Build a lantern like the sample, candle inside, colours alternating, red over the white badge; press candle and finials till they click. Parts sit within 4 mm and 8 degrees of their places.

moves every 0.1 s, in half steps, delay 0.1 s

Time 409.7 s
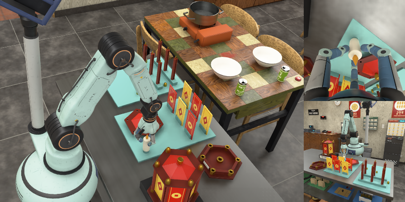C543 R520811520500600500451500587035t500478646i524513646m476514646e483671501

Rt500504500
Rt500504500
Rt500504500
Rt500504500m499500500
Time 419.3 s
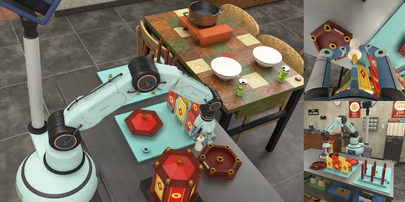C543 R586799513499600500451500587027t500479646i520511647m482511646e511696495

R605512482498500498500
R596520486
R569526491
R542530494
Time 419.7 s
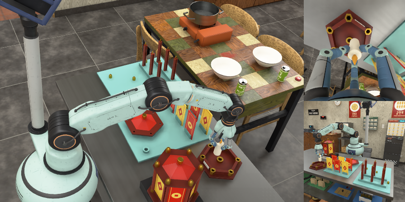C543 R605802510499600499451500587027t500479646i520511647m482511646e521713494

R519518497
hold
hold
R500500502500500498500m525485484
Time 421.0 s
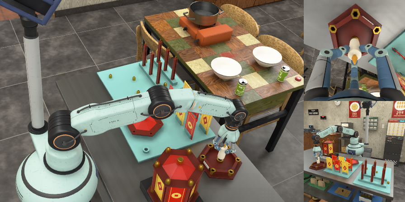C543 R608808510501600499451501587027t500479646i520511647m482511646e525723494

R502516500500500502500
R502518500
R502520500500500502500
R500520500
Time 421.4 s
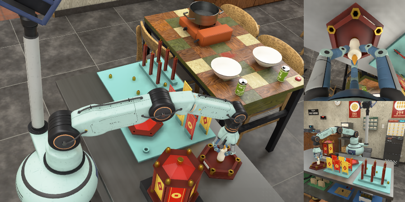C543 R609811510500600499451501587027t500479646i520511647m482511646e526727494

R500524500
R500524500
R500522500t500525487i469483479m529483480
hold
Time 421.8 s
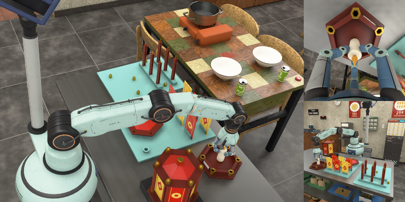C543 R609812510500600499451501587026t500479646i520511646m482511646e526729494

hold
R500514500
R500506500
R500500500
R500494500
R500492500
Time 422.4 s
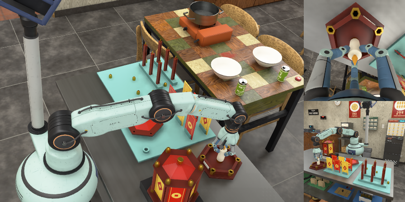C543 R609812510499600499451501587026t500479646i520511646m482511646e526728494

hold
hold
R496494497
R493494497
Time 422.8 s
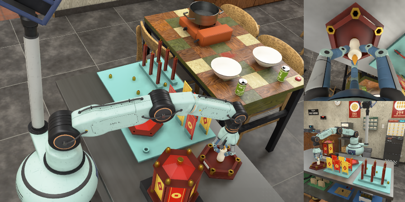C543 R609812510499600499451500587027t500479646i520511646m482511646e526728494

R485494493
R476494487
R470494484
R470494484
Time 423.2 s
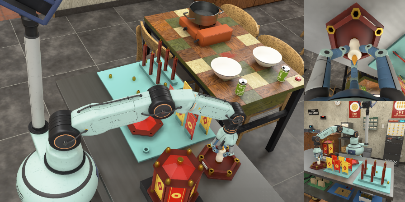C543 R606811509500600499451501587027t500479646i518511646m481510646e525722494

R472494486
R474494489i471481479m532484478
R481494492
hold
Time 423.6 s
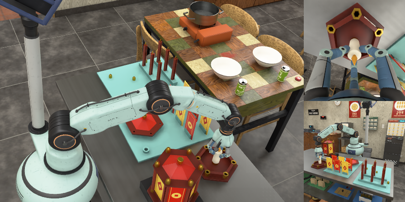C543 R602811506500600499451501587027t500479646i518511646m481510646e523715493

R494494497
hold
Rt500519490i477485486m525488485
R498498498t500507497i492495496m509495496
R500500500t500499500i501500500m499500500
R500502500t500497500i502501500m497501500
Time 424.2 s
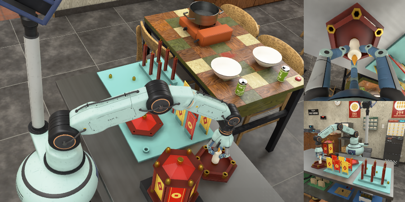C543 R602811506499600499451501587028t500479646i519512647m480510646e523715493

Rt500495500i504502500m496502500
Rt500493500i506503500m494504500
hold
Rt500497500i503501500m498502500
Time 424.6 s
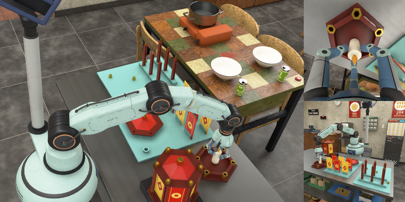C543 R602812506499600499451500587038t500473646i523514647m476513647e523716493

R500496500t500495500i505502500m496503500
R500482500t500495500m496503500
R500460500i504502500
R498434500
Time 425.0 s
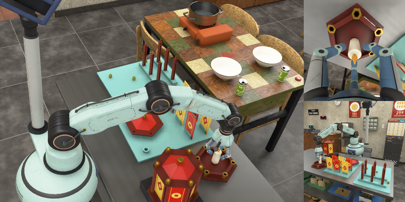C543 R602810506499600499451500587050t500467646i528516647m472516647e522715493

R498414502
R495408507
R490418520500504500500
R479438545500510500500
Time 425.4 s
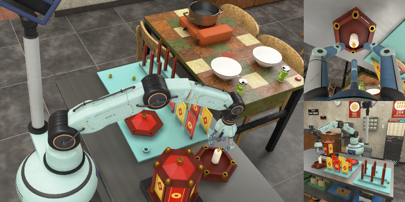C543 R601793507500600499452501587054t500465646i530517647m470517647e519707492

R466458569500516502500
R457474585500522502500
R454482593502526500500
R454488593502528500500
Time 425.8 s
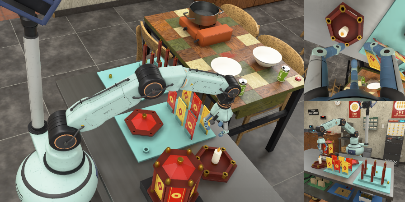C543 R595782521499600499462501593054t500465646i530517647m470517647e513699498

R453488595500532500500
R453488595500534500500
R454486593502534500500
R453486595502536500500
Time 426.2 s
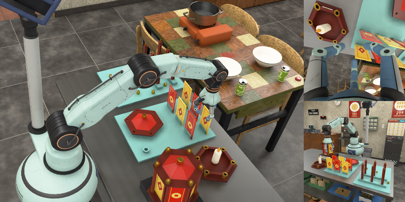C543 R584780541500600499485501599054t500465646i530517647m470517647e507695507

R454488593502538502500
R453488595502538500500
R455488595500536500500
R453486595500536500500
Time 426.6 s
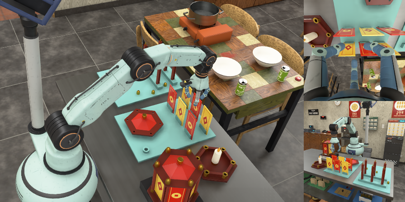C543 R574777562500600500513500599054t500465646i530517647m470517647e502695516

R453488595502534500500
R454488593502532500500
R454488593500530500500
R456488591500526500500
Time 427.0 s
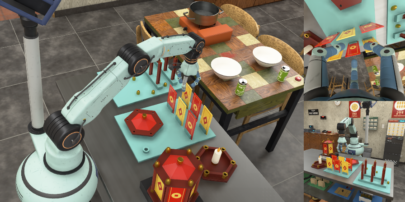C543 R562773586500600500542500591054t500465646i530517647m470517647e497701530

R459490584502520500500
R467492567502514500500
R480494543500508500500
R490498522
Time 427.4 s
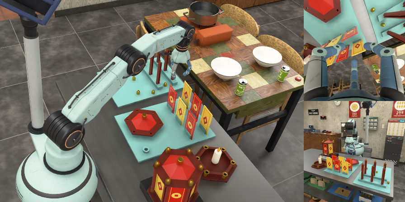C543 R554771601501600500553500585054t500465646i530517647m470517647e495708537

R497500507
hold
hold
hold
B500502500
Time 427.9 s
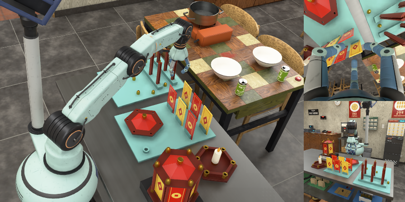C543 R553771604501600500554500584054t500465646i530517647m470517647e494711539

B500505500
B500509500
B500513500
B500516500
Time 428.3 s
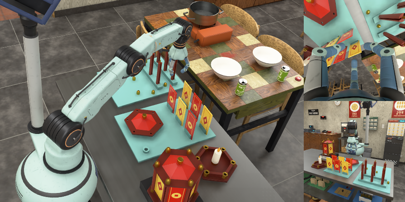C543 R552771605501600500554500584054t500465646i530517647m470517647e494711541

B500519500
B500522500
B500526500
B501528500
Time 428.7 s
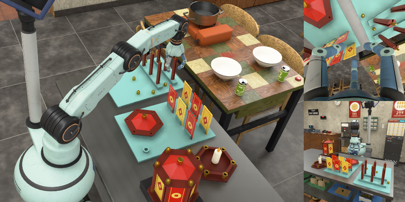C543 R548771614501600500554500584054t500465646i530517647m470517647e488711551

B501530500
B500532500
B500534500
B501536500
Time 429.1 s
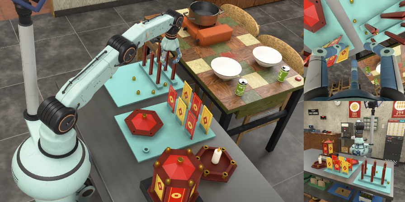C543 R542771625500600500554500584054t500465646i530517647m470517647e484711560

B501537500
B500537500
B500538501
B501539501
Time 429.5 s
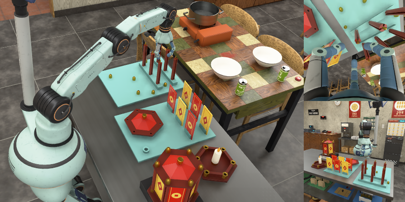C543 R535771639501600500554500584054t500465646i530517647m470517647e476711574

B501538500
B501538500
B500536500
B500534500
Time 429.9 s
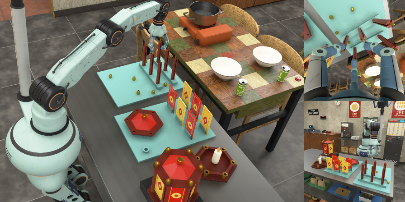C543 R527771655501600500554500584054t500465646i530517647m470517647e469711590

B500533500
B501531500
B501529500
B500526500
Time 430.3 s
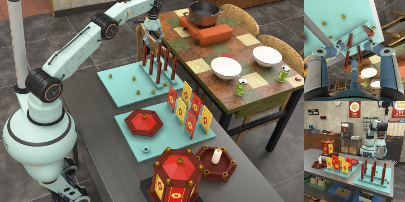C543 R520771668501600500554500584054t500465646i530517647m470517647e462711603

B500523500
B500520500
B500517500
B500514500
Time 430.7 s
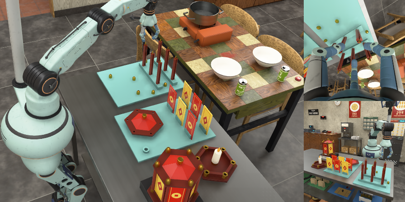C543 R515771677501600500554500584054t500465646i530517647m470517647e457711612

B501510500
B501507500
hold
hold
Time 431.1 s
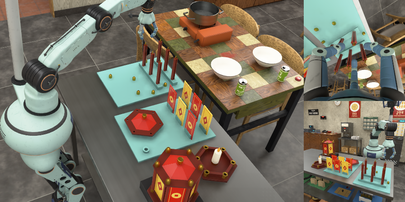C543 R513771681501600500554500584054t500465646i530517647m470517647e455711616

hold
R503514496i498499500m501499500
R505532497t500507498i490494497m510495497
R507538497t500505500i496498500m504498500
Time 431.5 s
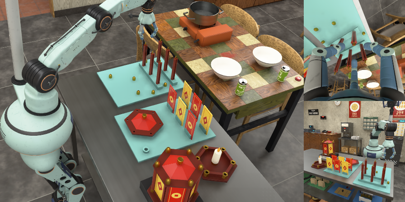C543 R514772681501600500554500584053t500465646i530517647m470517647e455711616

R507534497t500507498i491495497m509495497
R504520499t500515495i481489492m518489492
Rt500499501i502501501m498501501
hold
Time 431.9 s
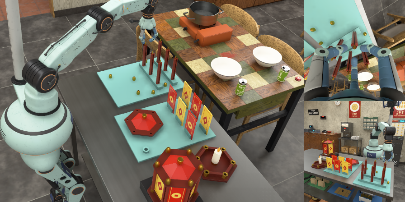C543 R515779681500600500554500584029t500475644i519511644m481511643e456712616

hold
R498520500
R498538500
R500528500
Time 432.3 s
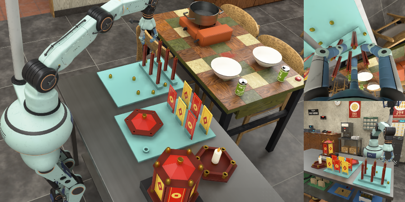C543 R515781681501600500554500584043t500470647i525514647m475515646e456712616

hold
hold
R500528500t500505500i495498500m504498500
R500556502
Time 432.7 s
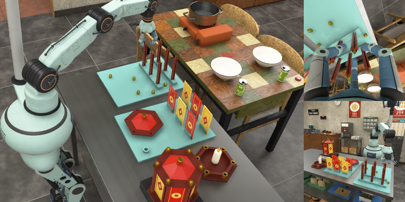C543 R515784681501600500554500584043t500470647i526515647m474515646e456712616

R500554500t500505500i495497500m504498500
R500532500t500505500i496497500m504498500
R500516500500500500500t500505500i496497500m504498500
Rt500505500i495497500m504497500
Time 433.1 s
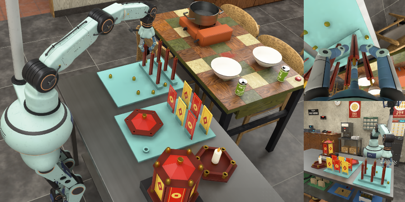C543 R515794681501600500554500584032t500476647i520512647m478513647e457715617

Rt500505500i495497500m504497500
Rt500505500i495497500m504497500
Rt500505500i495497500m504498500
Rt500502499i497498498m503499499
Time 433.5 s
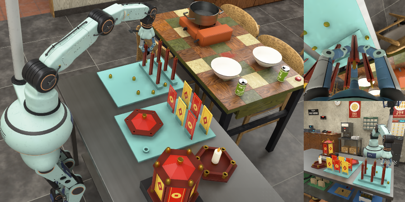C543 R515795681500600500554500584021t500482647i516509647m483510647e457716617

Rt500505497i492495495m508496496
Rt500509495i487493492m513493493
Rt500511495i486492492m514492492
hold
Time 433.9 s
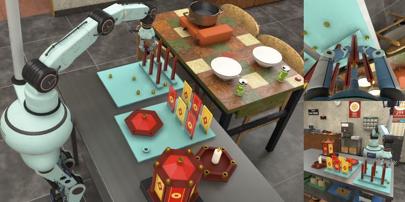C543 R515795681500600500554500584018t500483646i514508646m484509646e457716617

R500496500
R500480500i486493493
R500458500
R499432496
R496412489
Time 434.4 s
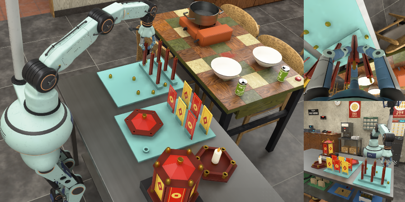C543 R515790681500600500554500584018t500484646i514508646m484509646e457714617

R488412467
R483424442
R479446419
R480464402
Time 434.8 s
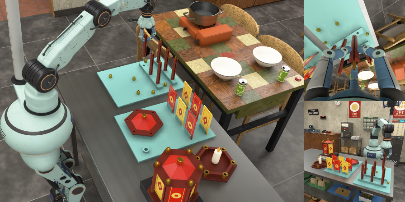C543 R513772674501600500554500584018t500484646i514508646m484509646e453700610

R490476396
R498480396498502502500
R508482396
R519482394
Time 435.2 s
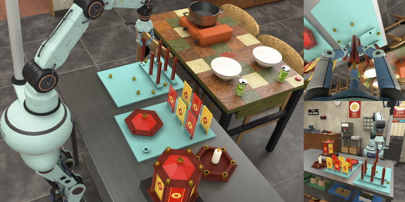C543 R510766651500600500554500584018t500484646i514508646m484509646e447681595

R528482397
R536482399500502500500
R543484402
R548484408498502500500i486494493m513492493
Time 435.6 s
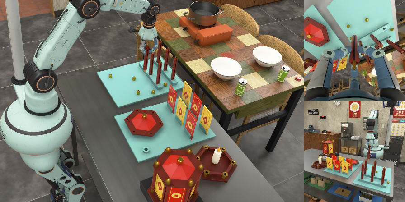C543 R516762628500600500555500583018t500484646i514508646m484509646e445674583

R556484409
R560482412
R562482412498502500500
R564484413
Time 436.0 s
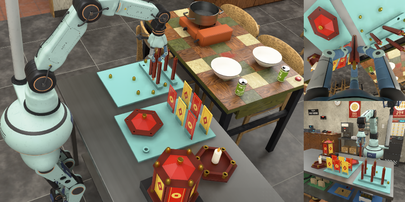C543 R528758608500600500556500583018t500484646i514508646m484509646e450674576

R565484415
R565484419
R565484415
R563488414500502500500
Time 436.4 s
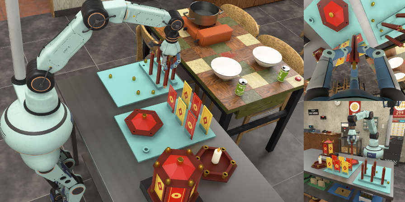C543 R542755589500600500557500582018t500484646i514508646m484509646e458679569

R561490414
R560490412
R554492413
R547494417498502498500
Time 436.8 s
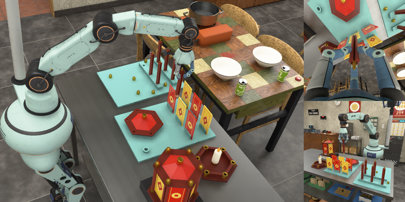C543 R556752570500600500557500582018t500484646i514508646m484509646e470689562

R533496433
R522496451
R511498476
hold
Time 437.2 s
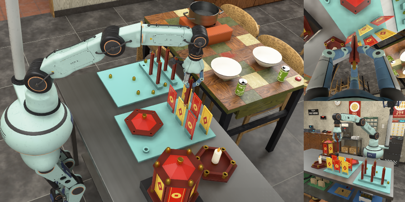C543 R564751555500600500558500581018t500484646i514508646m484509646e477700555

hold
hold
hold
hold
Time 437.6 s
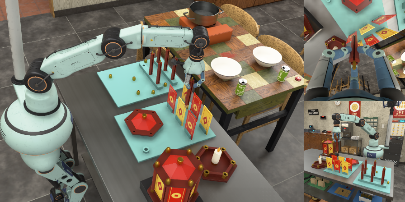C543 R564751554501600499558500581018t500484646i514508646m484509646e478701554

B500498500
B500495500
B500491500
B500486500
B500482501
